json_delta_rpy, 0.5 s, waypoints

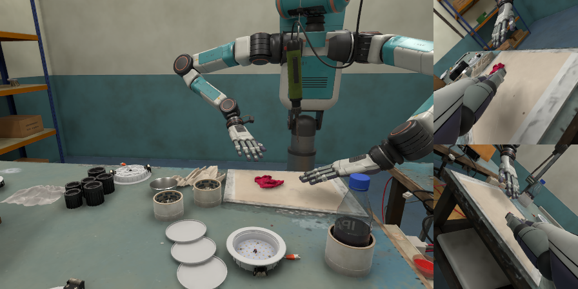R 245 -235 795, 19 8 -98, 89 41 21, 27, tips 55 104 75, 27 141 91, 4 150 97, -18 141 93, -40 120 81. L 481 15 795, -5 -15 -99, 32 94 -16, 26, tips 56 -104 74, 27 -141 92, 5 -149 97, -18 -142 92, -40 -120 81. Camera 1183 -225 1148, -95 -12 -30, -13 99 -1

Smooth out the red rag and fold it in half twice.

{"right": {"position": {"x": -0.5, "y": -36.9, "z": 7.7}, "rotation": {"roll": -0.2, "pitch": 0.5, "yaw": 0.0}, "thumb": {"thumb_x": 0.2, "thumb_y": 0.0, "thumb_z": 0.4}, "index": {"index_x": 0.2, "index_y": -0.4, "index_z": 0.6}, "middle": {"middle_x": 0.0, "middle_y": 0.1, "middle_z": -0.1}, "ring": {"ring_x": 0.4, "ring_y": 0.0, "ring_z": 0.1}}, "left": {"position": {"x": -0.1, "y": 0.3, "z": -0.2}, "thumb": {"thumb_x": 0.0, "thumb_y": 0.1, "thumb_z": -0.6}, "index": {"index_x": -0.1, "index_y": 0.2, "index_z": 0.6}, "middle": {"middle_x": -0.2, "middle_y": 0.0, "middle_z": -0.1}, "ring": {"ring_x": 0.0, "ring_y": 0.4, "ring_z": -0.5}, "little": {"little_x": -0.1, "little_y": 0.5, "little_z": 0.5}}}
